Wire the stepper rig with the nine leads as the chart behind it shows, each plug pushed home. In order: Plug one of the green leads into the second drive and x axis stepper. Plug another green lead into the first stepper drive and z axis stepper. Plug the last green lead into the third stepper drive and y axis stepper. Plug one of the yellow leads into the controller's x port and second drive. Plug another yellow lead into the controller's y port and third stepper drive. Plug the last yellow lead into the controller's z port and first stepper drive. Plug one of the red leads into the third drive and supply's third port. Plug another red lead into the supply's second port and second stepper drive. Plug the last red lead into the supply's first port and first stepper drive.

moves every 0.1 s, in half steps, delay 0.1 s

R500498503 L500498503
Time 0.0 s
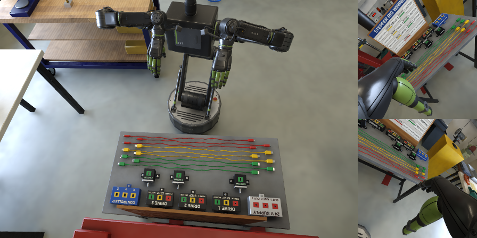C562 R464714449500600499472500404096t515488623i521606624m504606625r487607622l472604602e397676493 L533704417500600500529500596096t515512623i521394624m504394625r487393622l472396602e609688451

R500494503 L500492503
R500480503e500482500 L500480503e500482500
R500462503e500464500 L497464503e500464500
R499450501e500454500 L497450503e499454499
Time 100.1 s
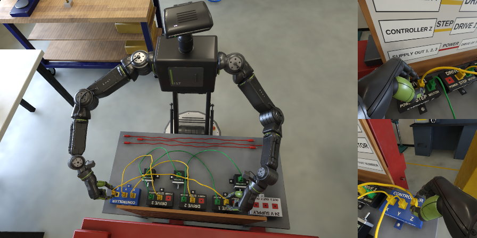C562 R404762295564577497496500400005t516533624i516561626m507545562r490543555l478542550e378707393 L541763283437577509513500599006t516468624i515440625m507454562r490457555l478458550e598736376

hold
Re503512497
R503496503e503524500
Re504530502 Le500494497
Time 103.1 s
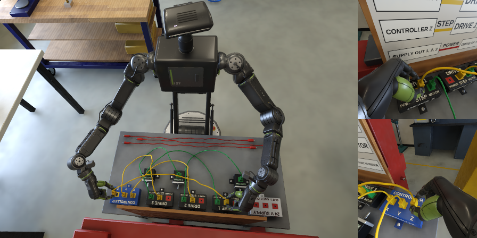C562 R404762295564577497496500400005t517533624i516561626m507545562r490543556l478542550e397741391 L541763283436577509513500599006t516468624i515440626m507455563r490457556l478458551e598735376

R500506503487496498500 L504512504495496507500
R500510503490498498500 L504514504497496505500
R501508501493498498500 L503510503497498503500
R503508503 L500508503
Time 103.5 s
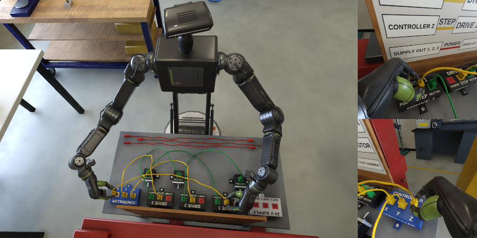C562 R404764295565576494498494400005t517533624i516561626m507545562r490543556l478542550e398743392 L541765284434575506511503599006t516468624i515440626m507455563r490457556l478458551e599737378

R503506503 L499506501
R501504501
L501502501
hold
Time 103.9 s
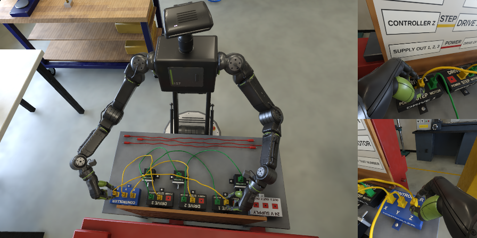C562 R404766295566575493498493400005t517533624i516561626m507545562r490543556l478542550e398744392 L541767283433574505511504599006t516468624i515440625m507455563r490457556l478458551e598738378

L500500503t501482494i503519493
Lt501478492i504522491
Lt502480493i504521492
Lt502479492i504522491
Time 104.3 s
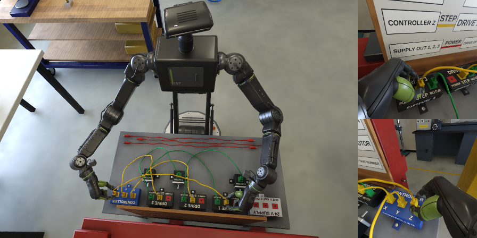C562 R404766295566575493498493400005t517533624i516561626m507545562r490543556l478542550e398744392 L541767284433574505511504599006t516468624i515440625m507455563r490457556l478458551e598738378

Rt500517494 Lt502475490i504526488
R500498503 Lt503471488i505529486
Lt503468486i505532484
Lt504465483i506535481
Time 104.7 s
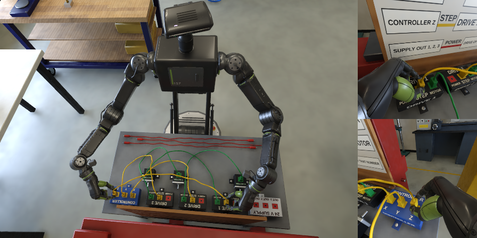C562 R404766295566575493498493400005t516533624i516561626m507545562r490543556l478542550e398744392 L541767284433574505511503599005t516468624i517440625m507454563r490457556l478458551e598738378

Li507534481
hold
hold
hold
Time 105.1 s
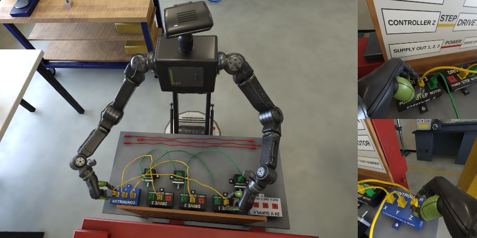C562 R404766295566575493498493400005t516533624i516561626m507545562r490543556l478542550e398744392 L541767284433574505511503599005t516467624i516440625m507454563r490457556l478458551e598738378

R500506503501502501500 L500506503500498500500
R501512504 L501512504500496500500
R501518504t502519493i503481493 L501518504
R503524503t502523492i504477491 L500524503
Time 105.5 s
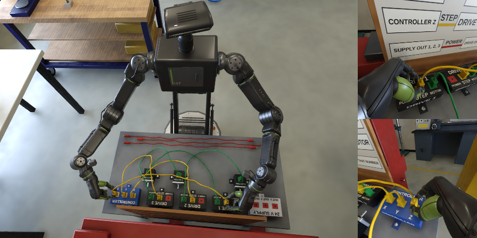C562 R404766295565575493497493400005t516533624i516561626m507545562r490543556l478542550e398744392 L541768284433574504510504599005t516467624i516440625m507454563r490457556l478458551e599739379

R501528501501500501500t502526489i504474488 L499528501
R501530501t501529487i502470485 L500532503
R503532503t499532485i500467483 L501534504
R503530503t500535483i505464481 L501536504
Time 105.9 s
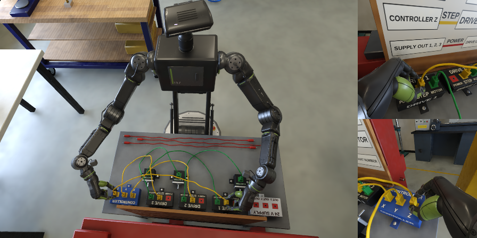C562 R403769295565575492497492400004t519534624i518561625m507545562r490543556l478542550e399744392 L541769283432574502509505599005t518467624i516440625m507454563r490457556l478458551e597740379

R501526507t500534483 L500528506
R502526506t501534483 L498528507
R504526504504500502500 L495526507
R507524502 L493524504
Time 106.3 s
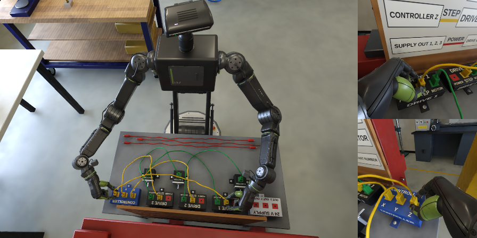C562 R404770295565575491497491400003t520535624i516562625m507545562r490543556l478542550e399745392 L541771284432574502509506599004t519466623i516440625m507454563r490457556l478458551e597740379

R504514502 L494516502
R501506501 L497508503
R501506501 L497508503
hold
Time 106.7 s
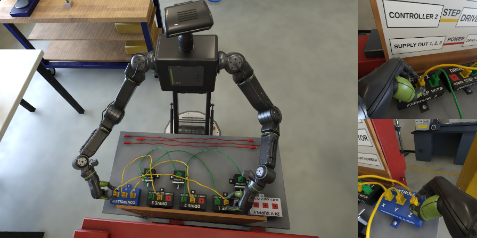C562 R404769295565575492497492400004t519535624i516562625m507545562r490543556l478542550e399745392 L541770284433574503509504599005t519467624i516440625m507454563r490457556l478458551e598740379

L498508504
hold
Rt501527488i505472487 Lt501474489i505527487
R501502501t500509497i501490497 L497504503t500491497i502510497
R501500501t500499500i500501500 L497498503t500501500i500499500
Rt500497500i500503500 Lt500503500i499497500
